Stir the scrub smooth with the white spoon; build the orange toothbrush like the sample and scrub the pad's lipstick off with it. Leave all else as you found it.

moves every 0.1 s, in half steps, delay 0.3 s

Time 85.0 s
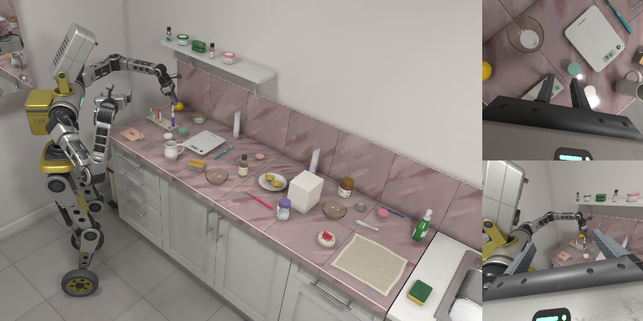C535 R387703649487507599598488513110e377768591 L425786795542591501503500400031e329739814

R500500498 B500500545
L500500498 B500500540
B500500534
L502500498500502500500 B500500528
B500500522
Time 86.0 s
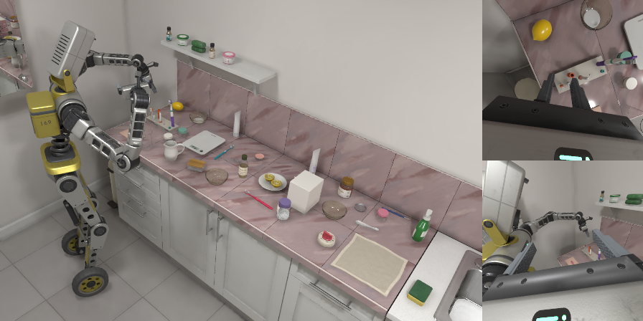C535 R395703675460507592591488540110e400768614 L391786825540591512529500404031e296739817

hold
L500502498
L501516490
L505534482500498500500
L506552472
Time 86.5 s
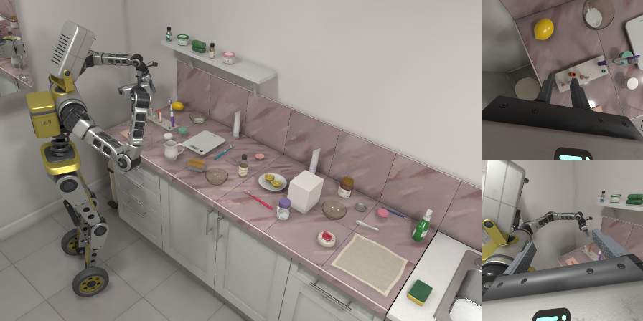C535 R395703675460507592591488540110e400768614 L390786826540591512530500405031e296739817

L508564465500498500500
L510570463500496500500
L510568465
L513558477
L514546495
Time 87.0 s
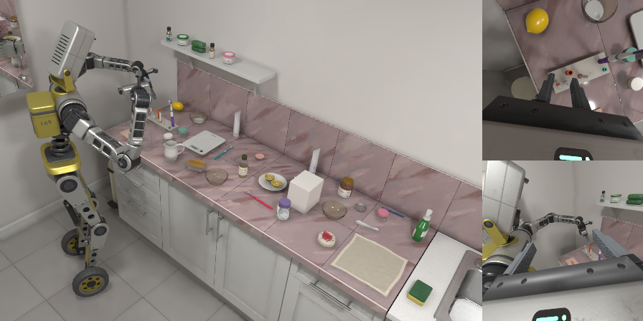C535 R395703675460507592591488540110e400768614 L392798819540591513531500405031e299744817

L510526503
hold
L500500500
hold
hold
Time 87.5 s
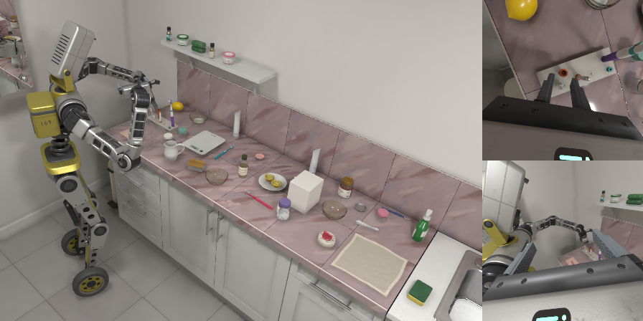C535 R395703675460507592591488540110e400768614 L395810815540591513532500405031e302748816

hold
L506518502
L514534505502498500500
L518542505
L518538505
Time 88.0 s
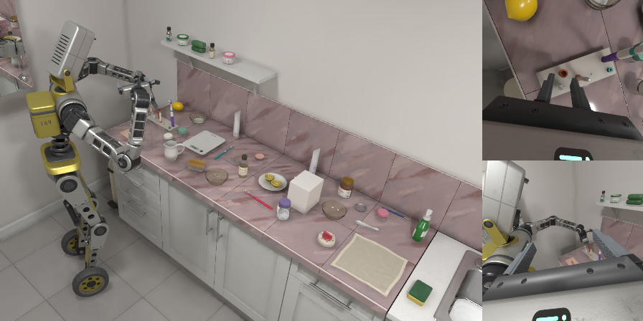C535 R395703675460507592591488540110e400768614 L395811815540591513532500405031e303749816

L512528503
L506516504
L504508502
L502502500
hold
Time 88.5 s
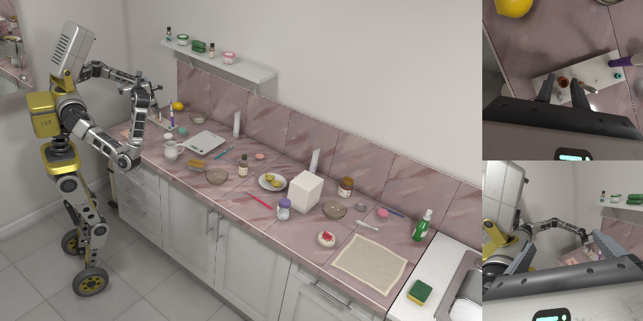C535 R395703675460507592591488540110e400768614 L399820817540591514533500406031e307753814

L500498500500500500469
hold
L500500500
hold
hold
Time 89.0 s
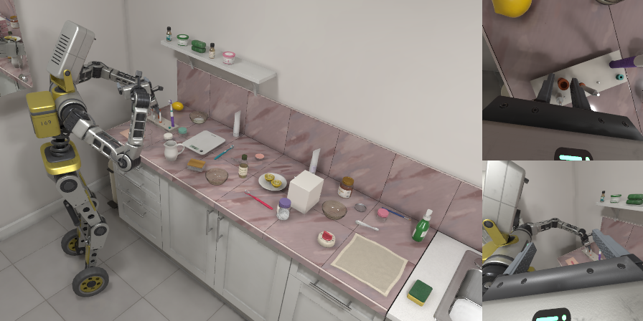C535 R395703675460507592591488540110e400768614 L399821817540591514533500406018e308753814

hold
L500482500e498484502
L500462498
L497448484
L494444470
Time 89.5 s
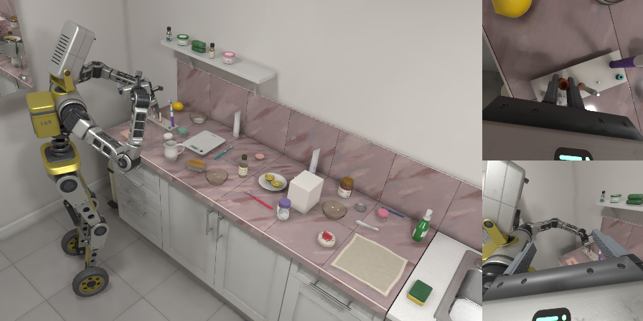C535 R395703675460507592591488540110e400768614 L399820817540591514533500406016e308752814

L491440456
L489444447
L491452450
L494464462
L497480480
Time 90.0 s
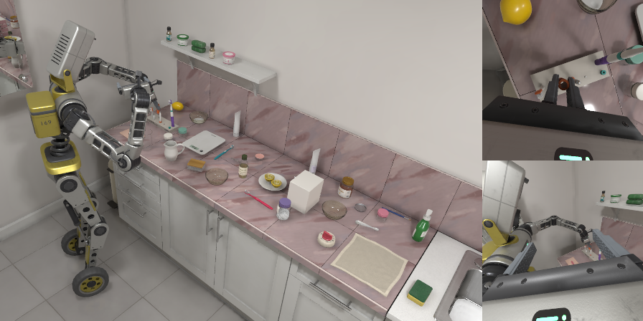C535 R395703675460507592591488540110e400768614 L398806809540590515533501406016e306746815

hold
hold
hold
hold
L512504503
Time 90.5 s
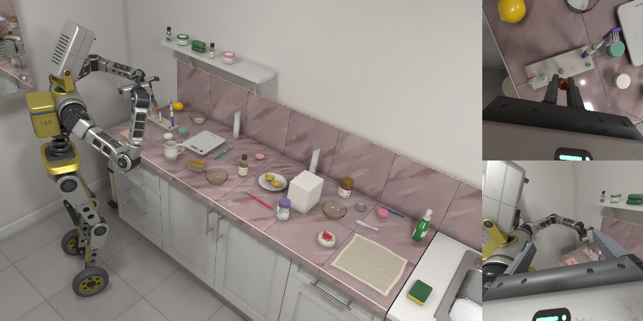C535 R395703675460507592591488540110e400768614 L397799803540591514533500406016e306743815

L524508507
L531508508
L529508508
L516510505
L506514502
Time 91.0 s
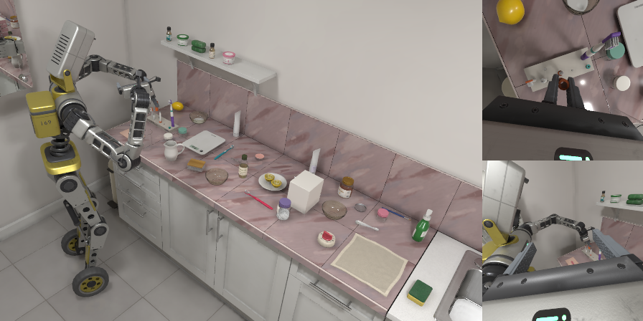C535 R395703675460507592591488540110e400768614 L400800804540591514533500406016e309744814

L500524500
L498534500
L500542500
L500546500
L500548500
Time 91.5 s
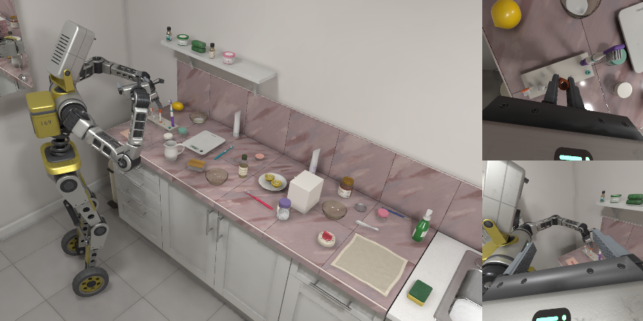C535 R395703675460507592591488540110e400768614 L403805804540591514533500406016e311747813

L500544500e502510498
L500534500
L500522500
L500512500
hold
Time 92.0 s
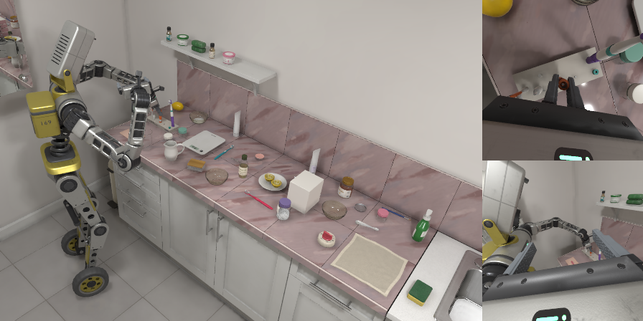C535 R395703675460507592591488540110e400768614 L403817805540591514533500406016e313751812

hold
hold
hold
L500500500500500500516
hold
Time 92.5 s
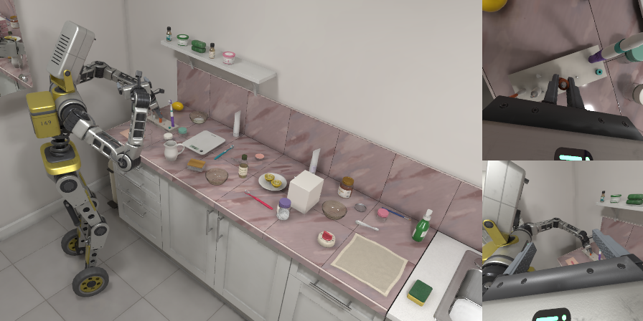C535 R395703675460507592591488540110e400768614 L403819805540591514533500406016e313752812

hold
hold
L494486498
L484462495
L478446495500504502493
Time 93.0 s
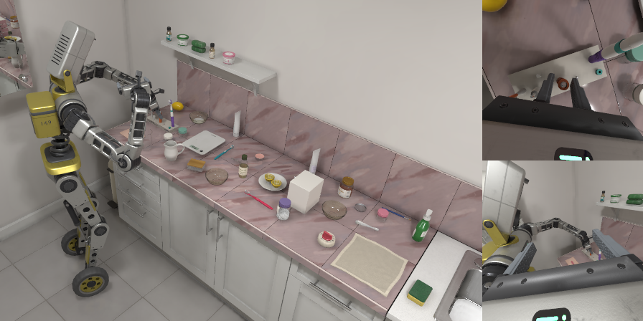C535 R395703675460507592591488540110e400768614 L403819805540591514533500406032e313752812

L476446497498508506500
L476464503499516514500
L481488511499524520500
L485502517497528524500
L485506519497528524500
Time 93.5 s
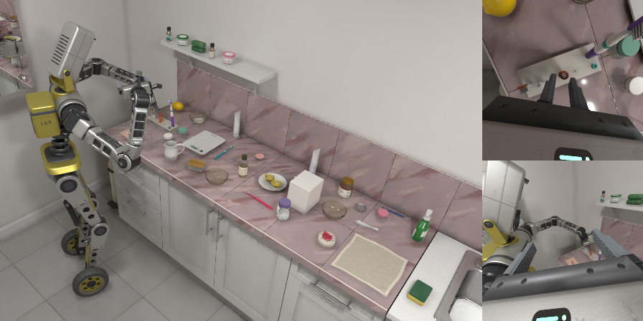C535 R395703675460507592591488540110e400768614 L398808804538592512529501404025e308746814

L483506519497528524500
L483506519497530524500
L485506521499530524500
L485506521499528524500
L485516517499524522500
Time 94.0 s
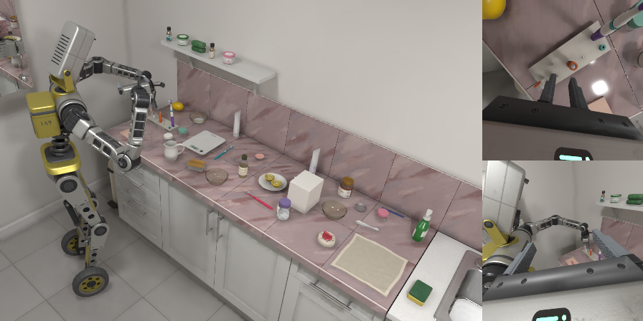C535 R395703675460507592591488540110e400768614 L394809808519598503503503400025e313746812

L491532511499516514500
L494534506500508508500
hold
L500502500500502500500
hold
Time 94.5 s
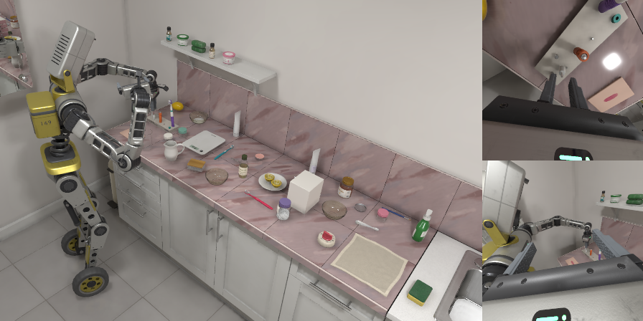C535 R395703675460507592591488540110e400768614 L390814813501600500482500402025e319748809

hold
hold
L500520500
L500540500500498500500
L500548498
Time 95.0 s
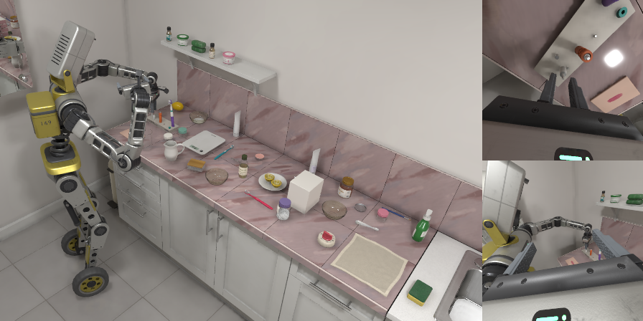C535 R395703675460507592591488540110e400768614 L390815813500600500480500402025e319748809

L502542500
L500532500
L500520500
hold
hold
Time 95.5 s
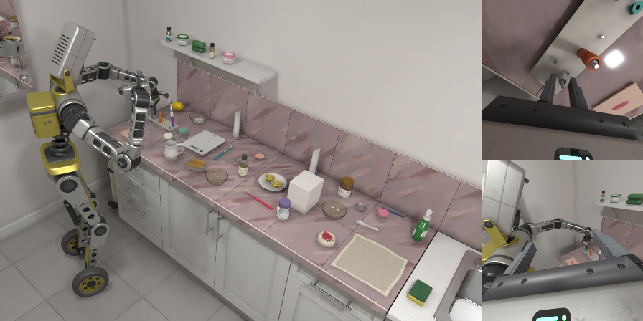C535 R395703675460507592591488540110e400768614 L390825813500600500481500402025e320753808

L500500500500500500475
hold
hold
hold
hold
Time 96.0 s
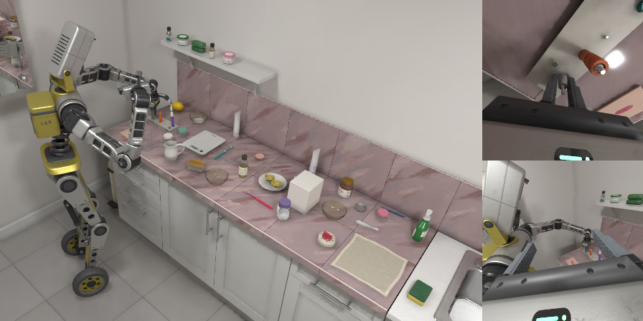C535 R395703675460507592591488540110e400768614 L390826813500600500481500402016e320753808

hold
L500478500
L500456498
L504434496
L506428494500498500500
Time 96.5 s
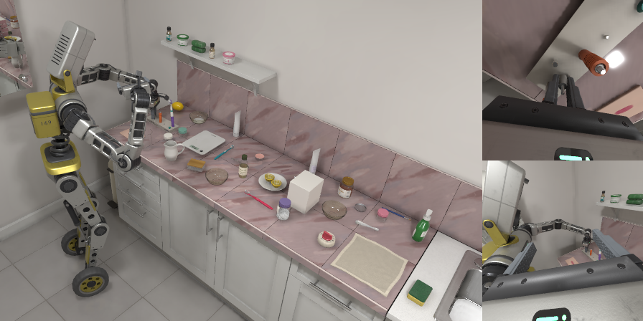C535 R395703675460507592591488540110e400768614 L390826813500600500481500402016e320753808

L510436491500488500500
L513456487500476502500
L515474485500470500500
L515488485500468500500
L515494485500466500500
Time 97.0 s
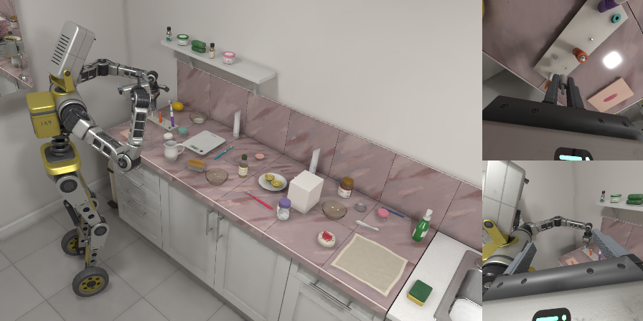C535 R395703675460507592591488540110e400768614 L392810811500600500487500401016e320746809

L515496485500466500500
L515494485500466500500e514490491
L513494485500466500500
L513494485500468500500
L513498485500468500500
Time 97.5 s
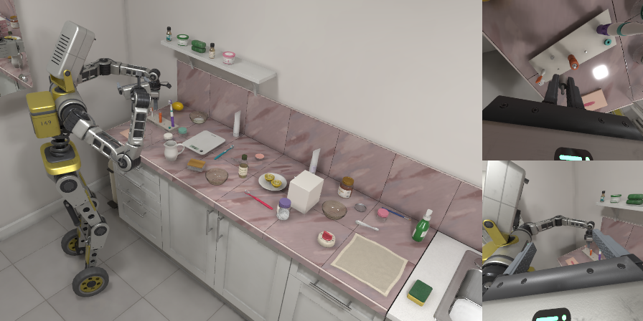C535 R395703675460507592591488540110e400768614 L396807807500600500518500402016e324744806

L513496487500472500500
L509496489500478500500
L506496496500488500500
hold
L500500500
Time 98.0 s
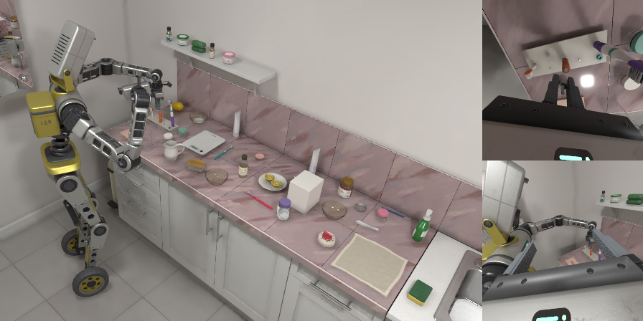C535 R395703675460507592591488540110e400768614 L399805803500600500545500411016e328743804

L498502498500500500500
hold
L500500500
hold
hold
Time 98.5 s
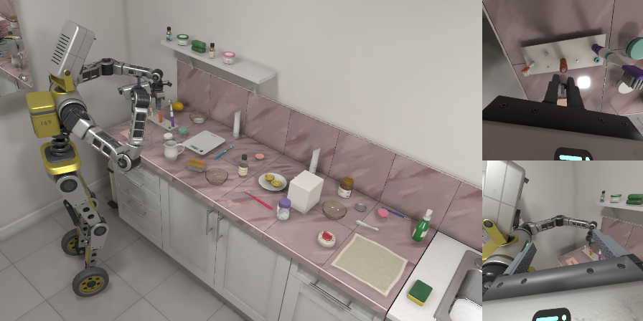C535 R395703675460507592591488540110e400768614 L400805803500600500549500413016e328743804

L508506506
L515512511
L512518507
L504518504
L500516500
